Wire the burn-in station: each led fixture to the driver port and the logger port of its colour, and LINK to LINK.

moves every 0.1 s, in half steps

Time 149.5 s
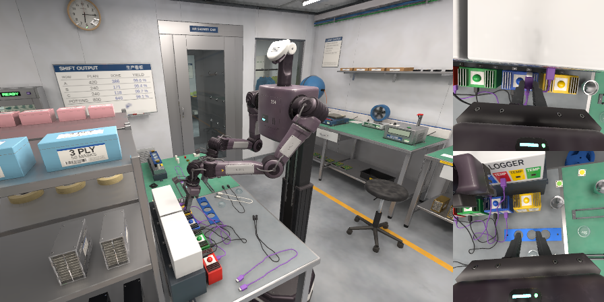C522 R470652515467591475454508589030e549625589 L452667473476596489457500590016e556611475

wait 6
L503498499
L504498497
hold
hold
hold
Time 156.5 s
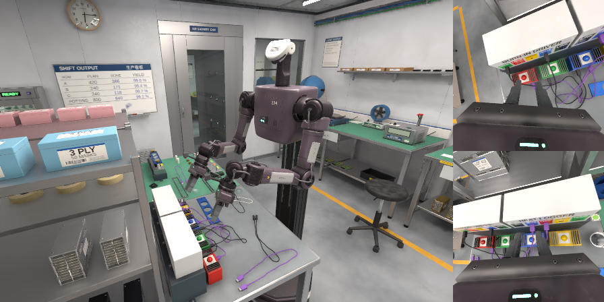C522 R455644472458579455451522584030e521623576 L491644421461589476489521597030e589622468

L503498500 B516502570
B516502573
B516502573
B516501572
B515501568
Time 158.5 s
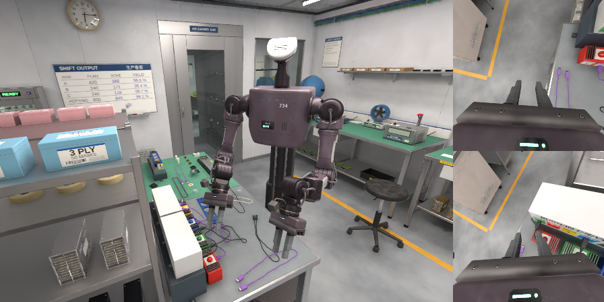C522 R490643408483579441418522553030e500623529 L545644379476589461446521581030e612622466

R508502498501502497500 L499504498501496502500
R518506496504504496500 L496510493502492504500
R533514490512506492500 L492520484503486505500
R548528483516508488500 L489528478506480508500
R556542479520512486500 L487536473508476512500
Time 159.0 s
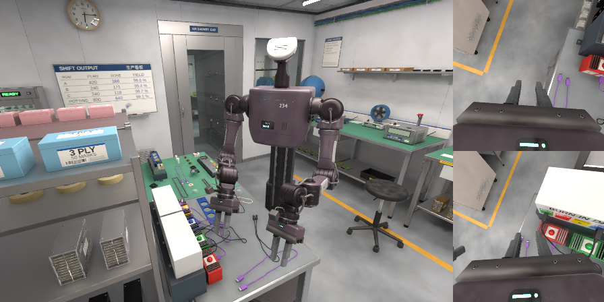C522 R498649405486585449423523560030e503623522 L542650374476589461435515574030e613621462

R558558482525514488500 L485540469509472513500
R553570485525514492500 L482540469506470513500
R543578488525512497500 L483540470506472513500
R534584492522512500500 L483542470508472512500
R527586496520510504500 L481540471508472512500
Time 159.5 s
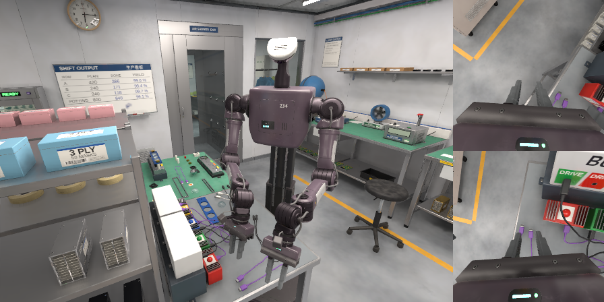C522 R510670400485595473433510573030e507619507 L538662365476589462415501553030e609619457

R520580499518508505500 L485536474506474513500
R513566500515506504500 L487530478505476511500
R508544503510502502500 L490520485504484507500
R506526504505502502500 L495510494502490504500
R502512504 L497502499
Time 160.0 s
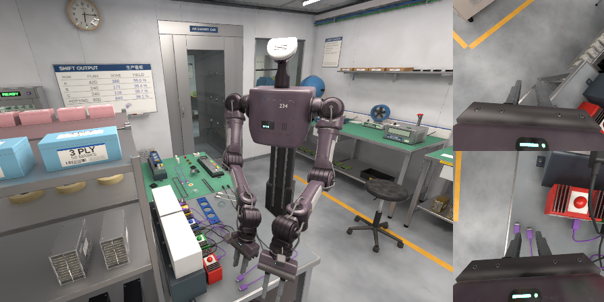C522 R513685400481597484436500577030e511615498 L535669360477589461408492539030e603617453

R499500503500500500500
hold
hold
hold
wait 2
R503508505
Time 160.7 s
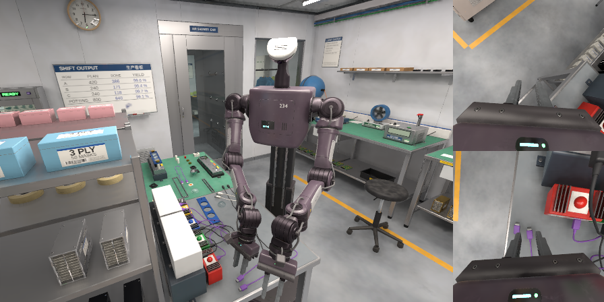C522 R513685400481597484436500577030e511615497 L535669360477589461408493539030e603616453

R506520508
R508534512
R509546513
R508548512500502500500
R505540506
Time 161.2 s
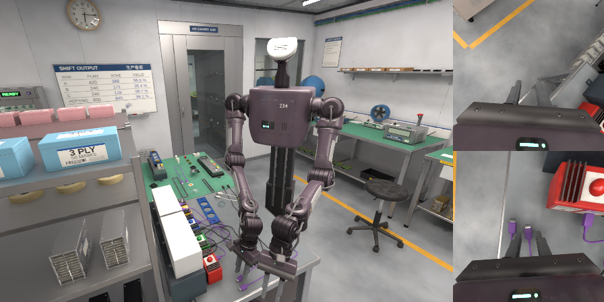C522 R515696402481597484436500577030e513614497 L535669360477589461408493539030e603616453

R502528504
R499518503
R499508503
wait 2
R500502504500500500470
hold
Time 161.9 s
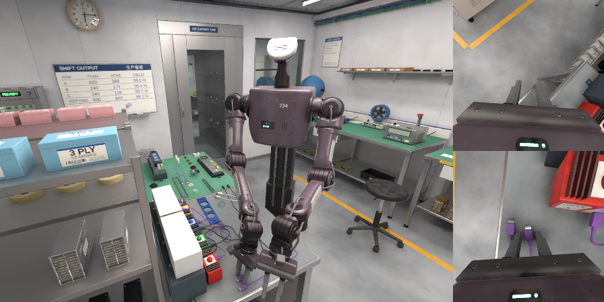C522 R515700402481597484436500577030e514613495 L535669360477589461408493539030e603616453

hold
hold
hold
hold
hold
hold
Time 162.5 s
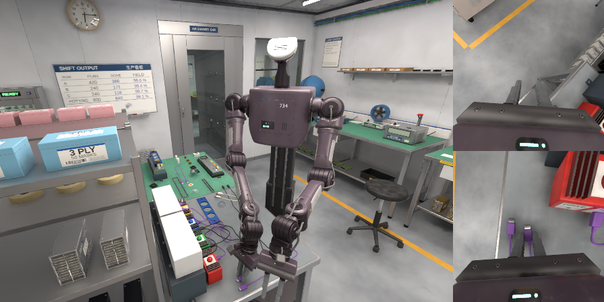C522 R515700402481597484436500577016e514613495 L535669360477589461408493539030e603616453

R501492506
R504478507499500498500
R510454506
R514434511499502498500 L501498506
R518424514498504496500 L496500511502504499500
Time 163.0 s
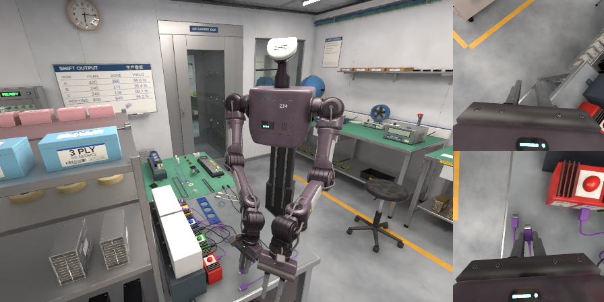C522 R518688403482597483437502578016e513616500 L535669360477589462408493539030e603617453

R520420517496504497500 L491500518501508497500
R509426531496506496500 L483500529501516493500
R498436550496508493500 L476504541504524489500
R481460570496510491500 L468506549505530488500
R467484583493512490500 L467508554505532488500
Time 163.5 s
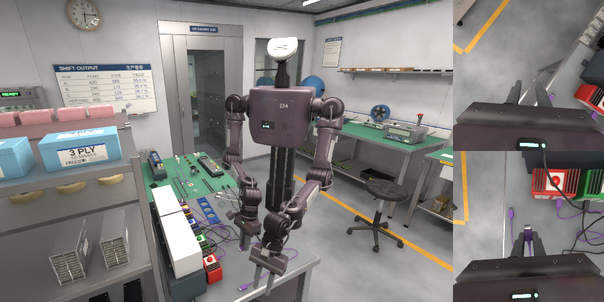C522 R518672416487597480443510582016e510622514 L529671370477592470418498557030e602617454

R461496588493512490500 L466510557505534488500
R460500587493510490500 L466516557506534490500
R465500578494508492500 L468524553507534492500
R473500567496508493500 L470532553507534492500
R480500545497506495500 L471538550505530493500
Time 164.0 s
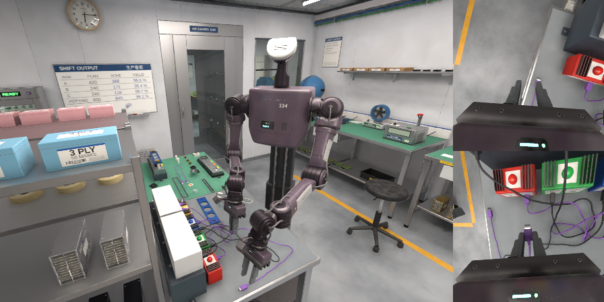C522 R508672437494597475452519586016e513625540 L519678385478596483441501581030e597616455

R489500528498504496500 L475542544504526496500
R495500513 L482534531505520497500
L490522521504512498500
L496508511500506500500
hold
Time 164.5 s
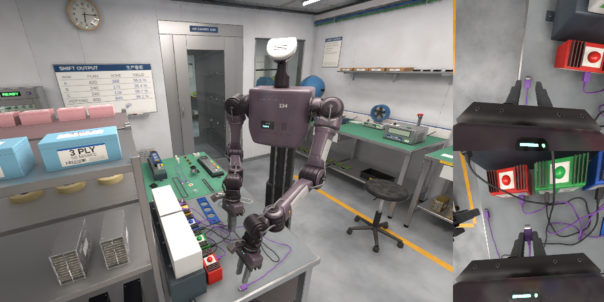C522 R507672439495597474453520586016e515624544 L515685391478597488452500588030e595615454

L503498501500500500500
hold
hold
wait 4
R503500501
L503498501
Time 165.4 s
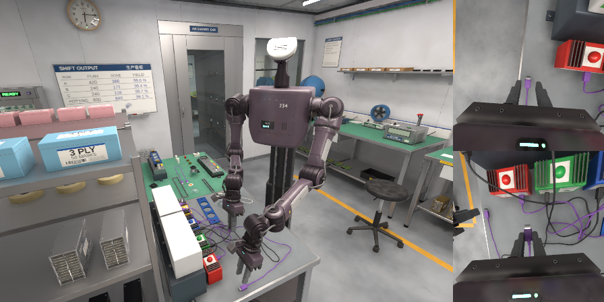C522 R507673439495597474453520586016e515624544 L515685391478597488452500588030e594614454

R503498501
hold
hold
L504506504
L509518505
L512536507
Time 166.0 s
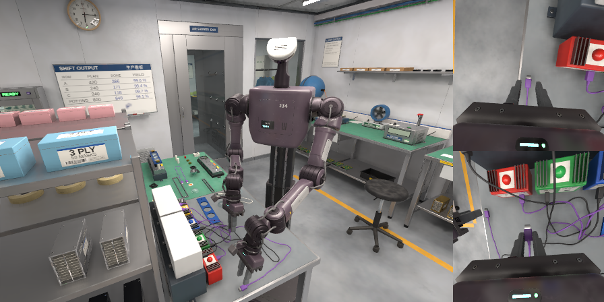C522 R507672439495596474453520586016e515624544 L516688391478597488452500588030e595615454

L516546510
L512546507
L506540504
L502528504
L502518504
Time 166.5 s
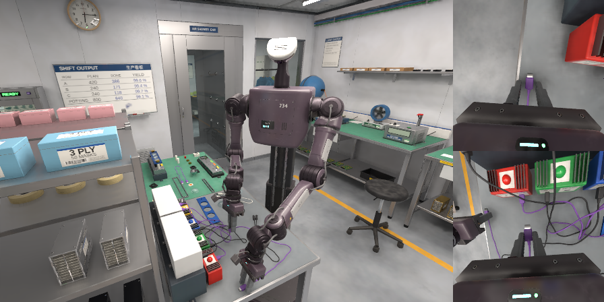C522 R507672439495597474453520586016e515624544 L518699392478597488452500588030e595614453

L501508502
hold
hold
L502500504500500500470
hold
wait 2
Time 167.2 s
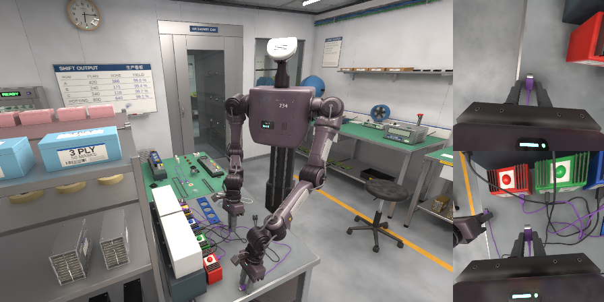C522 R507672439495597474453520586016e515624544 L518700392478597488452500588030e594614453

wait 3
L501500502
hold
hold
R500488504496498502500 L501490502500498500500
R498474505495494503500 L501476502500496500500
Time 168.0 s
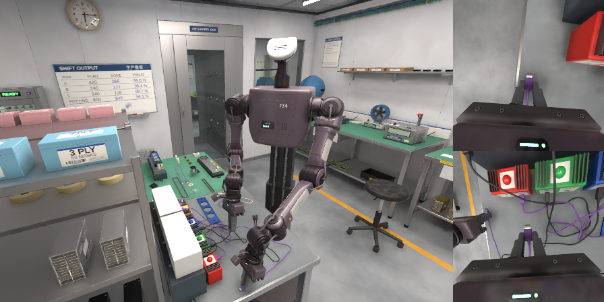C522 R507672439494596473452521585016e515624545 L518699392478597488452500588016e595614453

R497456508491490504500 L504454503498492501500
R495446509488488508500 L507438505496488502500
R497454508490490507500 L514430511497484504500
R498468505496492504500 L524428517497482504500
R499484503 L537432524497478504500
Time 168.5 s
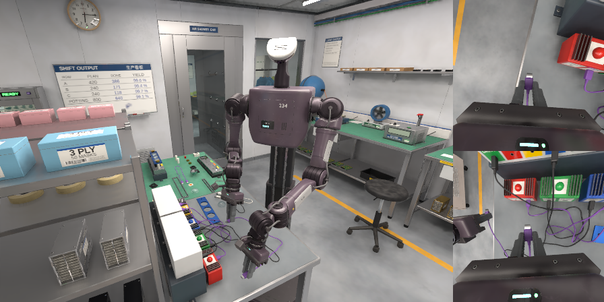C522 R506660441492594465444525579016e513623550 L521683394478596483441501581016e602619461

R501496502498500501500 L547434532498476505500
L554434538496474506500
L555434540496472506500
L550442538498476505500
L543450532498480505500
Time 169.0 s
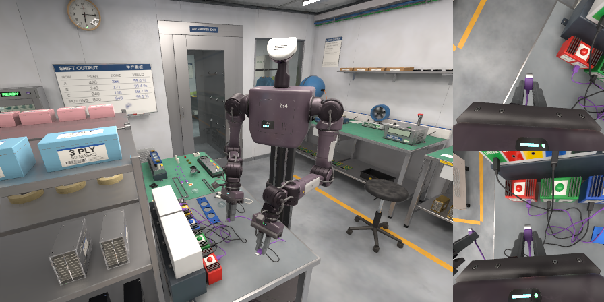C522 R506660441492593465444525579016e512623550 L535665404477594475423499564016e616624476

L531466523498486505500
L518480514499492503500
L508490507
hold
R501498502
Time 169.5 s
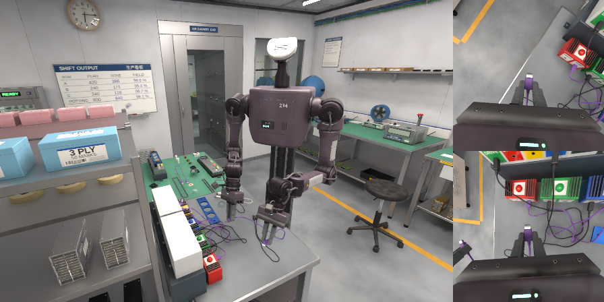C522 R506660441492593465444525579016e512623550 L540660407477593473419497558016e620625479

hold
hold
hold
B498499496
B494497485
B487494470
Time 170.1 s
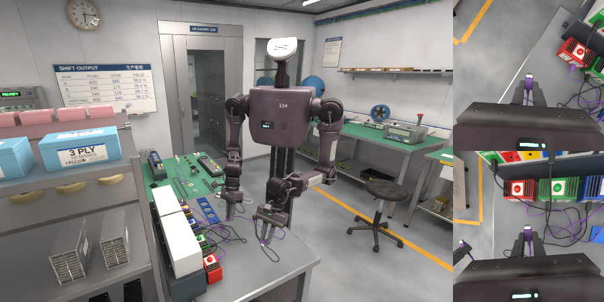C522 R505660443491593465445525580016e513623552 L538660409476593473420497560016e619625480

B480492456
L500496509 B475490445
B472489436
B470488432
B470488432
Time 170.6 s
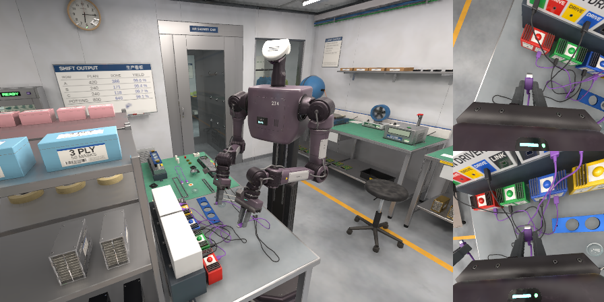C522 R490660476484593468464525590016e522623580 L515660435471593479435497576016e611625486

B472489436
B475490442
B479492453
B485494466
B492496481
